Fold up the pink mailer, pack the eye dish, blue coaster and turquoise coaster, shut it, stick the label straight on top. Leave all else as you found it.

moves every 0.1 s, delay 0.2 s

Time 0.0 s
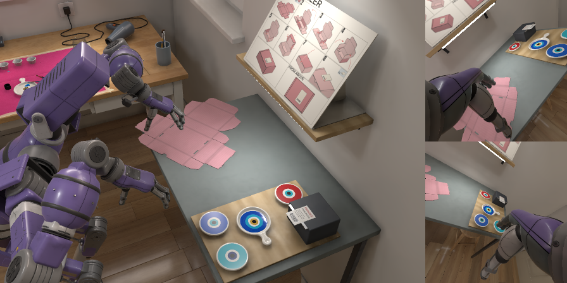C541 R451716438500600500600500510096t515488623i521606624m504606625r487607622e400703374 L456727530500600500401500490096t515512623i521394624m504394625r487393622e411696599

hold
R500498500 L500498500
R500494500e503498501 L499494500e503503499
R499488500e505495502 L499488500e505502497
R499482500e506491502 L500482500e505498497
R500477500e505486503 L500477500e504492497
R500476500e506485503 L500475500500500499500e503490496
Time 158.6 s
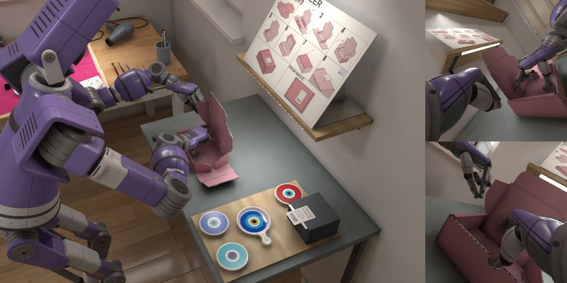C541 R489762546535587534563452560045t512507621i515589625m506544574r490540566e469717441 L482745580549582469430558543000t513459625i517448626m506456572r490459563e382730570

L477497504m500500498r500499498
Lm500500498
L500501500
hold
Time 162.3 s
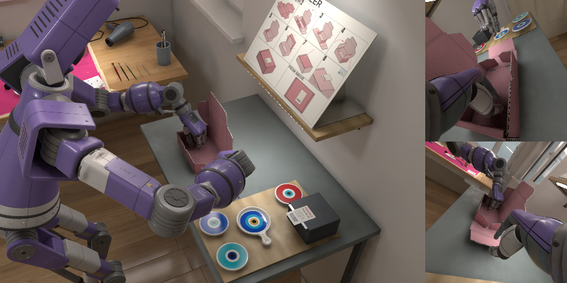C541 R508749489495598518477482596008t515531624i515564625m506543574r490540566e475688405 L480766548500600500420500560005t515468624i516439625m506456575r490460566e391729567

R506524496517494506500t500503500i501495500 Li499498501
R504520499514496504500t500504500i501495500e499520516
Ri500495500
Rt499504500i500495500 Li499497501
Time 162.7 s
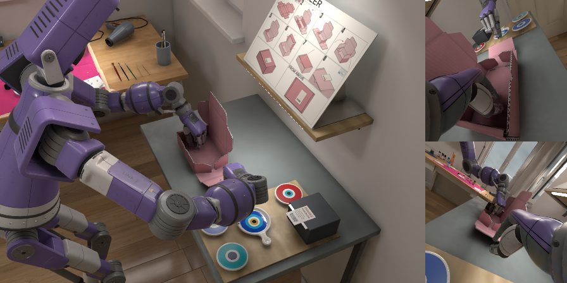C541 R511757487485591538468459586001t515535624i516558626m506543574r490540566e474698411 L480766548500600500420500560005t515468624i516439625m506456575r490460566e391729567

R501500501500500500500t499504500i500495500
R501501500t500504500 Lt501498500
Rt500504500 Li499496501
R500504502502500501500t501505499i501493498
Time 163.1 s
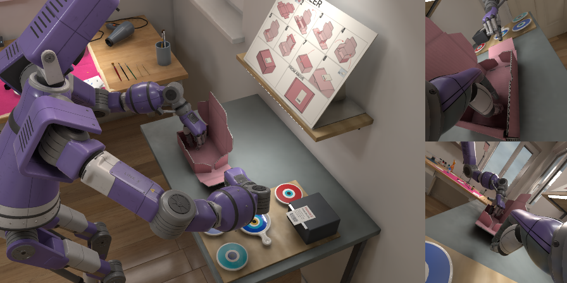C541 R511758487485590541468456584000t515539624i516553626m506543574r490540566e474698412 L480766548500600500420500560005t515468624i516440625m506456575r490460566e391729567

R498509504507501503500t501507498i501492498m500500497r500500497
R497512506510501504500t501505498i501495498e492522512
R497512507510501504500m500500497r500500497e492523514
R496509509507500503500m500500497r500500497e494517512 Li499496501
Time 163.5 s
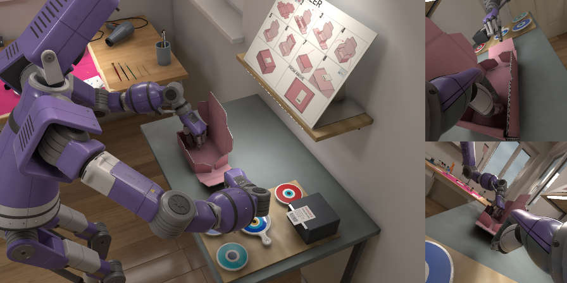C541 R510760488483587547469450581000t515540625i517551625m506543573r490540565e472703414 L480766548500600500420500560005t515468624i515439625m506456575r490460566e390729567

R496506510m500500497r500501498e497510507
R497499510t500503499i500497499m500500498e498505501 Li499495501
R497492510t500500499i500501500m500500502r500500502e497502496
R497486510499500500500t500495500i499507501m500500505r500499504e498499493
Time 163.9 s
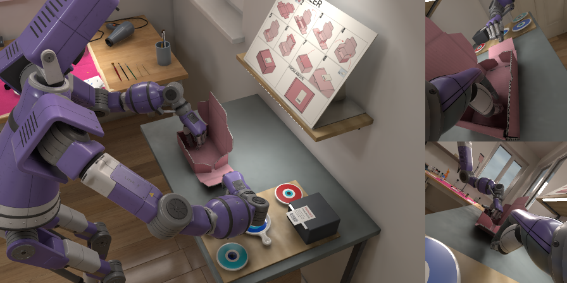C541 R508763492480582554471443577000t515540624i517551625m506543569r490541561e471708417 L480766548500600500420500560005t515468624i515439625m506456575r490460566e390729567

R497485511497500499500t500492500i499512501m500500505r500499504
R496486513494500498500t500495500i499509500
R495488516492500497500t500493500i498513500
R495491515492500497500i498512499 Li499495501
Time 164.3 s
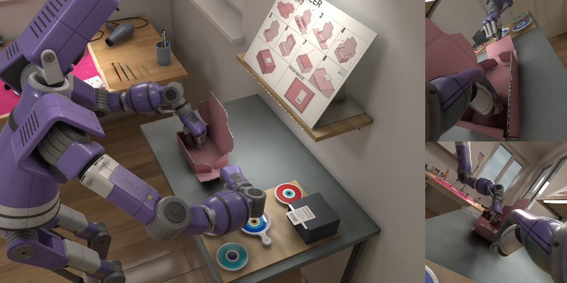C541 R507758496481584552471445578000t515534624i516556625m506543574r490540565e470706414 L480766548500600500420500560005t515468624i515439625m506456575r490460566e390729567

Ri498512500
R500500503
Ri499505501 Lt502498500i499495501
hold
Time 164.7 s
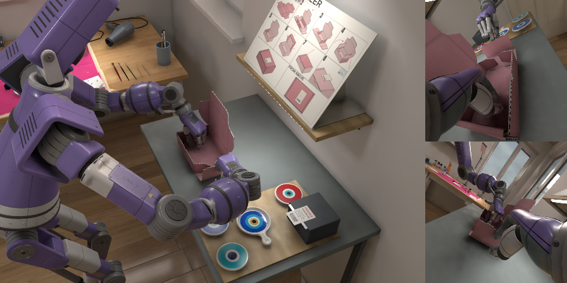C541 R505755500484588544469453583011t515529624i515567624m506543574r490540566e472704413 L480766548500600500420500560005t515468624i515439625m506456575r490460566e390729567

Ri499502501
Ri499501501
Ri499500501
Ri500499501
Li499494501
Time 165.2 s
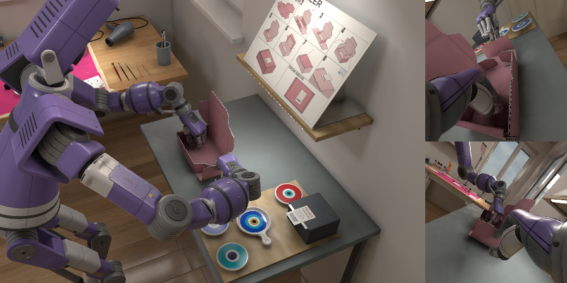C541 R505755500484588544469453582012t515529624i515568626m506543574r490540566e472704413 L480766548500600500420500560005t515468624i515439625m506456575r490460566e391729567

Ri500499500
hold
R502500499499500500500
R506496491494500498500
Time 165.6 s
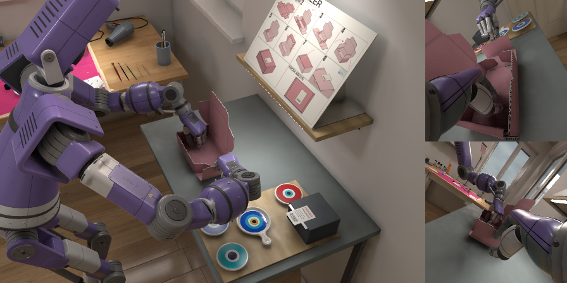C541 R505755500484588545469453582010t515529624i515565626m506543574r490540566e472704413 L480766548500600500420500560005t515467624i516438625m506456575r490460566e390729567

R509491485489499496500t500496500i499504500 Lt502499500
R505484490485499494500t500495500i499507500
R498479499482499493500t500497500i500506500 Li498495501
R493476505481500493500t500494500i500510499
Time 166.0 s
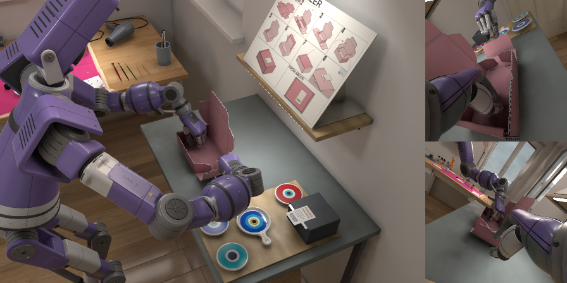C541 R507751495488594533466465587014t515526624i515567625m506543574r490540566e473698411 L480766548500600500420500560005t515467624i516438625m506456575r490460566e391729567

R494478505482501493500t500494500i500506500
R496488503489500496500i500503500
R500496501496500499500
Ri500498500 L499511500
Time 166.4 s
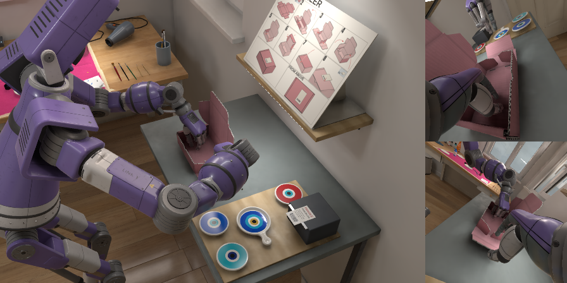C541 R505743496497599511464489593025t515520624i515576625m506543574r490540566e477690410 L480766549500600500420500560005t515467624i515438625m506456575r490460566e391729567

Ri500499500
Lt501500500
hold
R500501500
R499500500 Li498496502
hold
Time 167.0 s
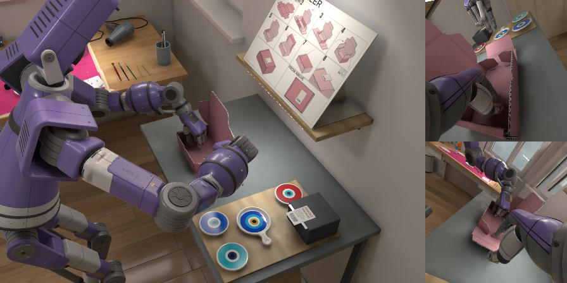C541 R504743496497599510464489593025t515519624i515575625m506543574r490540566e477690410 L480766548500600500420500560006t515468624i515438625m506456575r490460566e391729567

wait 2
Lt501498500
R501501500t500499500i500502500m500500501 Li498493501
Rt500492501i501509501m499501512r500499506
Rt500481501i502520501m498516536r499504530 Lt501498500
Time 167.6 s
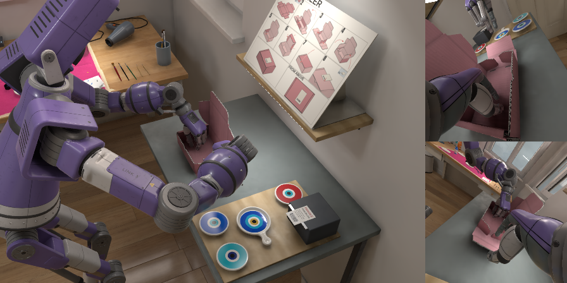C541 R504743496497599510464489593025t515519624i515575625m506543574r490540566e477689410 L481766548501600499420501560006t515469625i515440626m506456575r490460566e390729567

Rt501476500i504526499m497547547r497533552 Lt501498500i498493501
Rt501477498i505520498m499559536r496562547
Ri504511498m500546515r498560525 Lt501498500
Rm500522501r501531504 Li499493500
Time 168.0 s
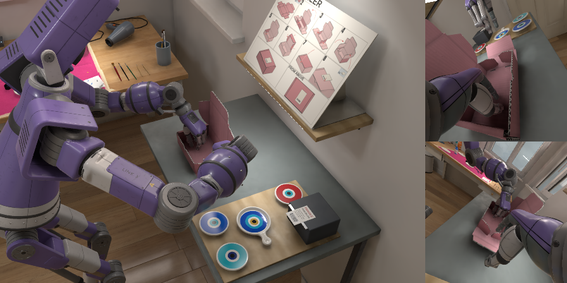C541 R504743496497599510464489593072t515498625i518599626m504571619r488555610e476689410 L480766548501600499420501560005t515468625i515439626m506456575r490460566e390729567

Rm500508499r501513498
Rr500506499
Rt500503501i500498501m500498500r500503499 Li499495501
R502501500501500501500r500499500 Lt500498499i499497500
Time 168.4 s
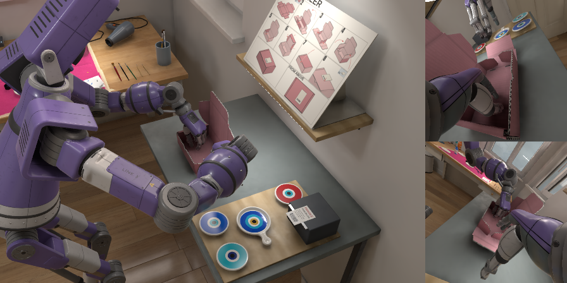C541 R504743496497599510464489593096t515488623i521605624m504606625r488603622e476689410 L480766549500600500420500560006t516467624i515436625m506456575r490460566e391729567

R502502500502500502500t500499500i500499500m500499500r500500499 Lt500494498i500504499m500500498r500500499
R502503499503500502500t500503500i500496500m500496500r500496500 Lt500490497i501509498m500500497r500500497
R502502499503500502500t500506501i500497501m500498500r500493500 Lt501486496i502513497m500500497
R503502499504500502500t500516503i500493502m500495500e500500499 Lt501482494i502515495m500500497r500500497
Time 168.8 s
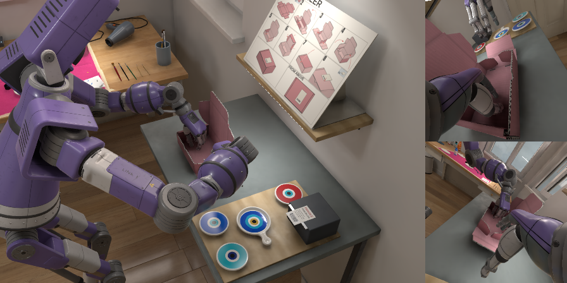C541 R504743495495599512464487593096t515489624i521603625m504604625r487604621e476690410 L480766549500600500420500560006t516467624i515436625m506456574r490460566e391729567

R503502500504499502500t500505501i500495500m500496500 Lt501485495i501508497m500500497r500500497
R503502499503500502500i500497499m500494500r500495500 Lt499507502i498490503m500500502r500500503
R502502499503500503500i500499499m500494500r500495500 Lt499510503i498490504m500501504
R502503498504500503500t500504499i500497500m500495501r500495500 Lt499511503
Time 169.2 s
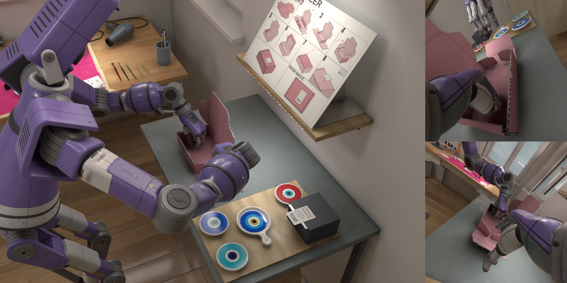C541 R505744495493598517464481591082t515499626i521595626m504598625r487597622e476691409 L480767549499600500420499560000t516460622i517448622m507456570r490460562e390729567

R501503499504499503500t499506499i500495500m500495500r500495500 Lt499511503i499492502m500500502
R502503499504500502500t499508499m500495500r500495500 Lt499511503i498491502
R502502500503500502500t500502500i500496500m500495500r500495500 Lt499512504i498490503
R502502499503500502500t500503500i500495500m500495500r500495500 Li498491503
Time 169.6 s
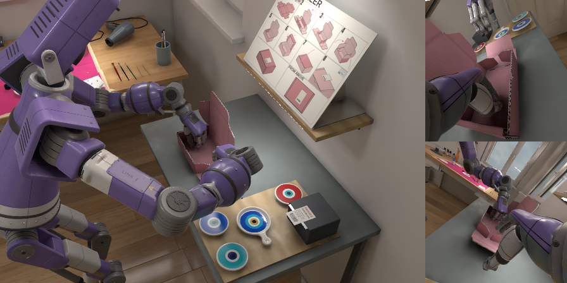C541 R505744495489597522465475590074t515503625i521592626m504592625r488591622e475693409 L481766548500600500420500560000t515463623i516444624m507457574r490460566e391729567

R502502500504500502500t500504500i500495500m500495500r500495500 Lt499513503i498491502
R501503500504500502500t500509500i500491500m500495500r500495500 Lt499514503i499491502
R501503499503500503500t500503500i500495500m500495500r500495500
R502502499503499503500t500506500i500495500m500495500r500495500 Lt499515502i499492502
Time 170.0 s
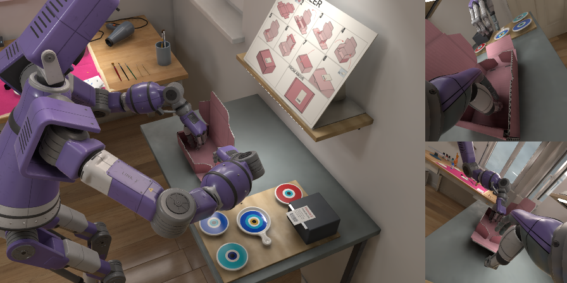C541 R505745495486595528466469589063t515508625i521586625m504585625r488584622e474694409 L481766548500600499420501560001t515464624i516440625m507457575r490460566e391729567

R502502500504499502500t500503500i500495500m500494500r500495500 Lt499516502
R502502500504500502500t500509500m500495500r500495500
R501502499503500502500t500504500i500495500m500494500r500495500 Lt499515502i498492501
R502502499503500502500t500508500i500495500m500495500r500495500 Lt499515502i498491501
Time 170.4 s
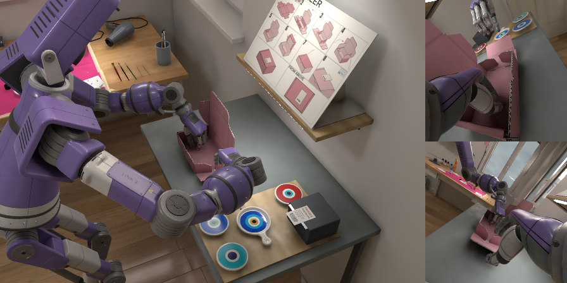C541 R505745494483593532466464587050t515514625i521579625m504579625r488578622e474696409 L481766548501600499420501560003t515466624i516439626m507457575r490460566e391729567

R502503500504500502500t500504500i500495500m500495500r500495500
R500508504503500502500t500505500i500495500m500495500r500496500
R497515509t500504499m500498500r500497500
R495520513t501512497i500493499m500496499 Li499494501
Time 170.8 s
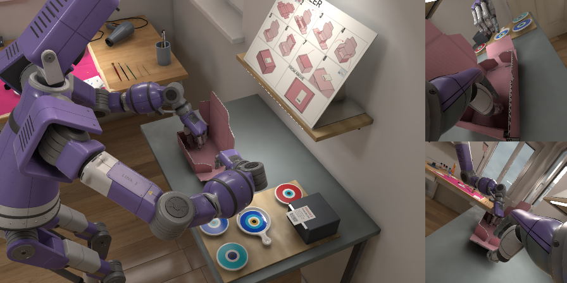C541 R506746494480591537467458585036t515521625i521573625m504572625r488572622e473698410 L481766548501600499420501560007t515468624i515437626m507456575r490460566e391729567

R495522514t500503499i500498499m500499499 Li499495501
R494521515499500500500t500507499i500496499m500497499 Li499496501
R494517516497500499500t499495502i501502501m500501501 Lt499512502
R494513516495500498500e504499510
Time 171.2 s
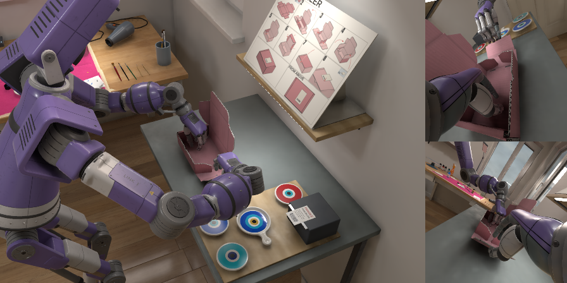C541 R503754499480591537467458585024t516529623i521567625m504569624r488570622e473703415 L481766548500600499420501560008t515469624i515437626m507456575r490460566e391729567

R494510516492500497500 Li499497501
R495507516490500496500t500498500i500501500 Lt499511502
R494505517488500495500
R494503516489500495500 Li499497501
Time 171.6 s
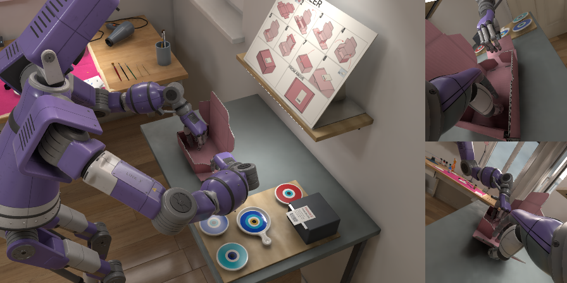C541 R501759505482594529466466588030t515525625i521569626m504570626r488570622e475702419 L481766548501600499420501560008t515469625i515437626m507457575r490460566e391729567

R494501515490500496500 Lt499510502
R495500514492500497500 Lt499510501i499498500
R495499515494500498500 Lt499509501
R495499514497500499500
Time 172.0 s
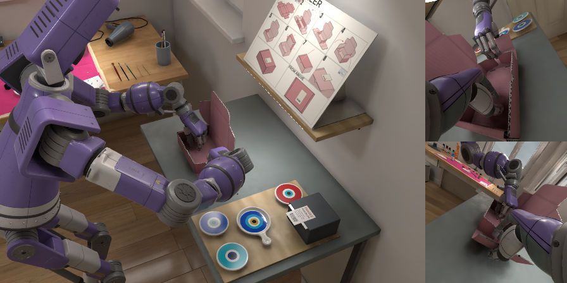C541 R499760510488598515465482592030t515524625i521569625m504570626r488569622e478699424 L481766548501600499420501560007t515469625i515438626m507457575r490460566e391729567

R494498515t501500499
R495495514504500502500 Lt499508501
R495492513511500504500t501502499 Li500499500
R496491511513500505500r499501500 Lt499507502
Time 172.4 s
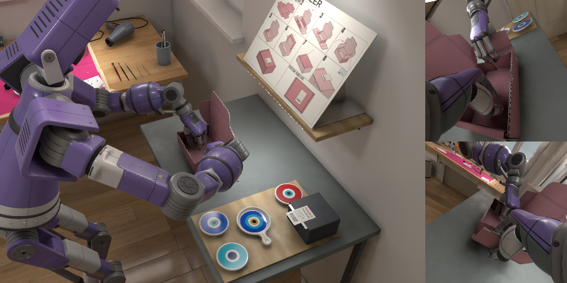C541 R496759515490599512464485592032t515523624i521569625m504570626r488569622e479698427 L481766548501600499420501560008t515470624i515437626m507456575r490460566e391729567

R496491510512500505500t500501500i500499500m500499500r500499500
R497494509509500504500t500506499i500496499m500498499r500494500 Li500500501
Rt500509499i500495499m500497499 Lt499507501
Rt500503500i500501500m500501500r500502500 Lt499507501i500501500
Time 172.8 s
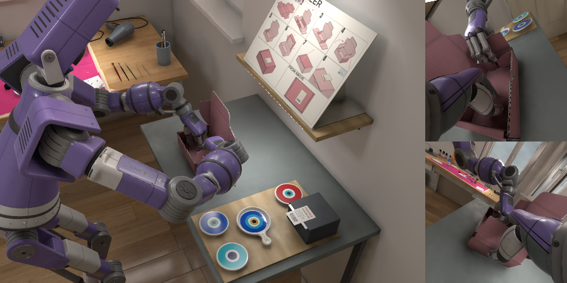C541 R494755520483595528466468588032t515522624i521569625m504569626r487569622e476703426 L481766548500600500420501560007t515469625i515437626m507456575r490460566e391729567

Lt499506501i500501500
R501500501i500504501r500506500
Rr500502500 Lt499505501i500501500
Rt500502500
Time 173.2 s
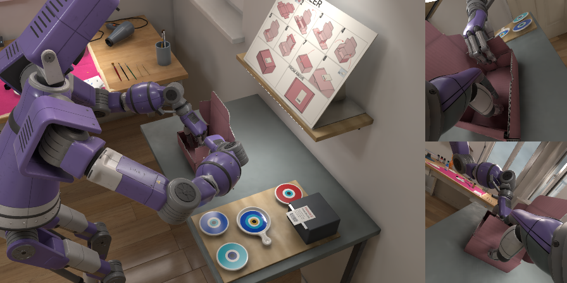C541 R494755521482594530466466588031t515523624i521568625m504569625r487569622e476703426 L481766548501600499420501560008t515470625i515438626m507457575r490460566e391729567

R504500495501500500500t500503500e501497495 Lt499504501
R508499485503500501500
R512498476504500502500 Li500502499
R512496474504500502500t499503500 Lt499504501
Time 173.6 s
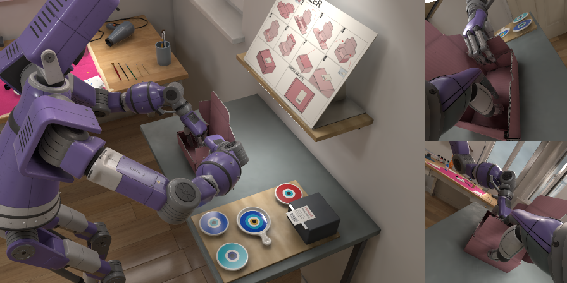C541 R495755520482593531466465587031t515523625i521569626m504570625r487570622e476702424 L481766548501600499420501560007t515469625i515438626m507457575r490460566e391729567

R511486477 Lt499503501
R509474480498500500500t500501500
R510464480494500498500t500499500
R511462476490500496500e507467482
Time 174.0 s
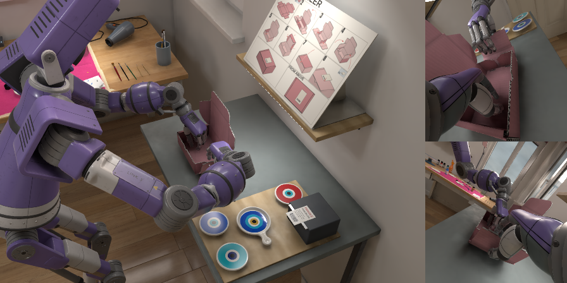C541 R499750510481592535467460586029t515526625i521569626m504570625r487570622e475700417 L481766548500600500420500560005t515468624i515439625m507457575r490460566e391729567

R511470479490500496500
R506485489
hold
R501501501
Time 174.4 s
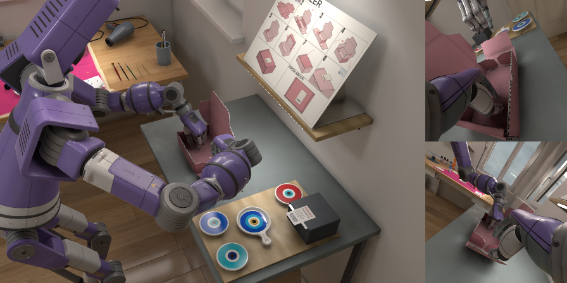C541 R503737501486596525466471589030t515525625i521570626m504570625r487570622e477691412 L481766548500600500420500560005t515468625i515439625m507457575r490460566e391729567

hold
Rt500498500i499502500m500499499
Rt500490501i498512502m500489492r500493497
Rt500477501i496522501m501476475r501478484 Lt500505501i500499500
Rt501470499i496530498m502477461r502470462
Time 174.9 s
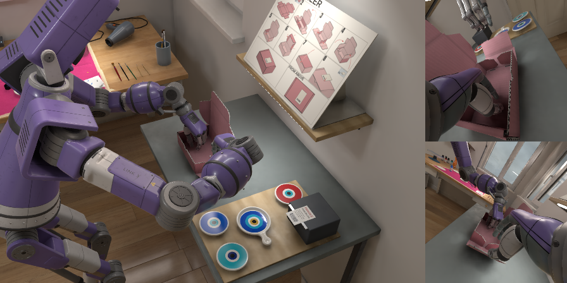C541 R503737500485596524465473590033t514522625i520573626m504566623r487569621e477690412 L481766548500600500420500560005t515468625i515439625m507457575r490460566e391729567

Rt501475498i496523497m502488462r502479454
Rt501484497i498514497m501497478r501492463
Rt500492498m500498491
Rm500499495r500501493 Li499499501
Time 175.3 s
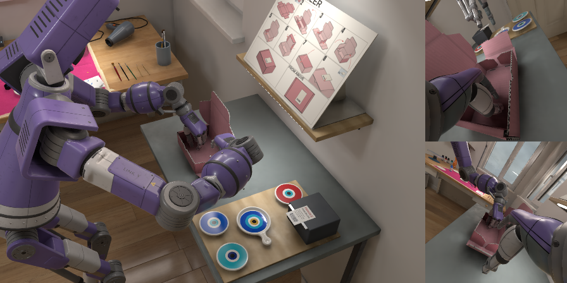C541 R503737500485596524465473590068t515491624i516604624m506544579r490540573e477690412 L481766548500600500420500560005t515468624i516439625m507457575r490460566e391729567

Rt500501501i500498501
R502502499t500502501
R504503497t500501500i499500500
R505504495501500500500t500504501i500497501
